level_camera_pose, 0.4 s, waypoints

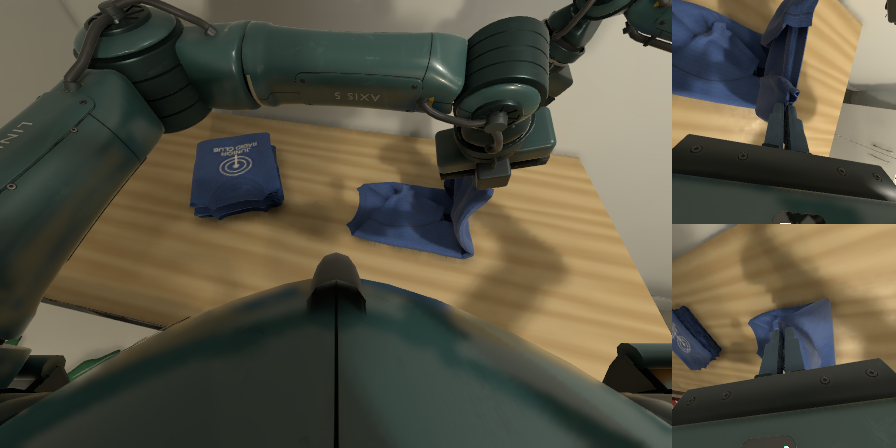R 261 271 429, -26 94 21, 94 30 -18, 4. L 222 272 278, 45 84 32, 89 -41 -18, 4. Base. Head 0 54. Camera 477, 0 81 58, 100 0 0
R565568357474594521594530482004 L556568320545584532589459482004 B500500500 E500500

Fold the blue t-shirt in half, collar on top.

R573568355475594522593530479000 L562568317546584531589459479003 B500516516
